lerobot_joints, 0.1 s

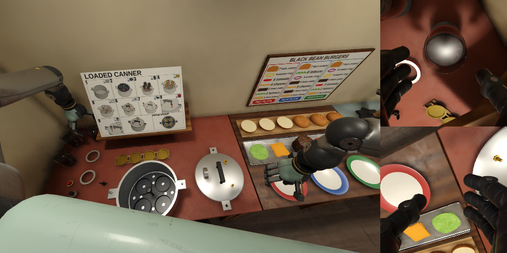R joints 107 65 -126 135 -70 -10 70, 355 -295 1009, 1 0 -100, 6 100 0, 45, tips 0 -30 145, 23 32 147, 0 32 147, -23 33 147. L joints 92 59 -126 52 -63 21 -120, 514 635 955, -1 0 -100, 89 -46 -1, 81, tips 0 50 145, 23 -48 147, 0 -48 147, -23 -48 147. Torso joints 870. Base. Camera 129 13 1588, 59 10 -80, 16 -99 0
{"right_j1.pos": 107.2, "right_j2.pos": 64.6, "right_j3.pos": -125.9, "right_j4.pos": 135.1, "right_j5.pos": -69.7, "right_j6.pos": -9.5, "right_j7.pos": 69.8, "right_grip.pos": 36, "right_thumb_x.pos": 0.0, "right_thumb_y.pos": -30.5, "right_thumb_z.pos": 145.3, "right_index_x.pos": 23.0, "right_index_y.pos": 32.5, "right_index_z.pos": 146.9, "right_middle_x.pos": 0.0, "right_middle_y.pos": 32.5, "right_middle_z.pos": 147.0, "right_ring_x.pos": -23.0, "right_ring_y.pos": 32.5, "right_ring_z.pos": 146.7, "left_j1.pos": 91.9, "left_j2.pos": 59.2, "left_j3.pos": -125.9, "left_j4.pos": 52.0, "left_j5.pos": -62.9, "left_j6.pos": 21.2, "left_j7.pos": -120.1, "left_grip.pos": 64, "left_thumb_x.pos": 0.0, "left_thumb_y.pos": 50.5, "left_thumb_z.pos": 145.5, "left_index_x.pos": 23.0, "left_index_y.pos": -48.5, "left_index_z.pos": 146.7, "left_middle_x.pos": 0.0, "left_middle_y.pos": -48.5, "left_middle_z.pos": 146.7, "left_ring_x.pos": -23.0, "left_ring_y.pos": -48.5, "left_ring_z.pos": 146.7, "t1.pos": 870.2, "forward.pos": 0.0, "left.pos": 0.0, "turn_left.pos": 0.0}

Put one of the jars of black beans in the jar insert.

{"right_j1.pos": 107.6, "right_j2.pos": 64.8, "right_j3.pos": -125.8, "right_j4.pos": 135.6, "right_j5.pos": -70.1, "right_j6.pos": -9.3, "right_j7.pos": 70.2, "right_grip.pos": 36, "right_thumb_x.pos": 0.0, "right_thumb_y.pos": -30.5, "right_thumb_z.pos": 145.2, "right_index_x.pos": 23.0, "right_index_y.pos": 32.7, "right_index_z.pos": 147.1, "right_middle_x.pos": 0.0, "right_middle_y.pos": 32.2, "right_middle_z.pos": 146.2, "right_ring_x.pos": -23.0, "right_ring_y.pos": 33.2, "right_ring_z.pos": 147.0, "left_j1.pos": 88.5, "left_j2.pos": 55.6, "left_j3.pos": -122.7, "left_j4.pos": 44.2, "left_j5.pos": -64.5, "left_j6.pos": 23.0, "left_j7.pos": -125.5, "left_grip.pos": 65, "left_thumb_x.pos": 0.0, "left_thumb_y.pos": 50.9, "left_thumb_z.pos": 145.4, "left_index_x.pos": 23.0, "left_index_y.pos": -48.8, "left_index_z.pos": 146.7, "left_middle_x.pos": 0.0, "left_middle_y.pos": -48.8, "left_middle_z.pos": 146.7, "left_ring_x.pos": -23.0, "left_ring_y.pos": -48.8, "left_ring_z.pos": 146.7, "t1.pos": 868.0, "forward.pos": -0.2, "left.pos": 0.1, "turn_left.pos": 0.0}
